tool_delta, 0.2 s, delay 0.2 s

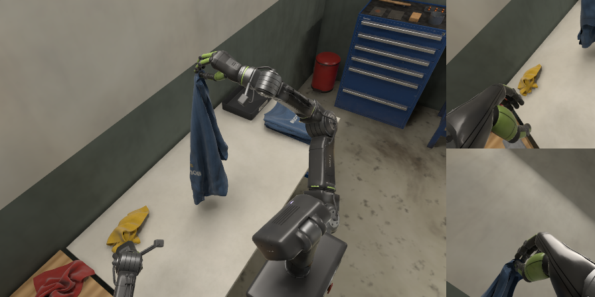R -101 534 838, -77 50 40, -45 -87 22, 1, tips 16 43 122, 21 59 125, 4 58 125, -13 54 122, -28 55 109. L -367 1049 456, 0 100 0, 59 0 -81, 41, tips 15 -19 124, 21 -75 125, 4 -75 126, -13 -76 122, -28 -78 110. Base. Camera 1294, -4 73 69, 100 6 0

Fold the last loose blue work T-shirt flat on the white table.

R500500500500500500499t500508497i499493498m500497499r500500500l500500500 L500500500500500500499t500500500i500500500m500501500r500501500l500500500
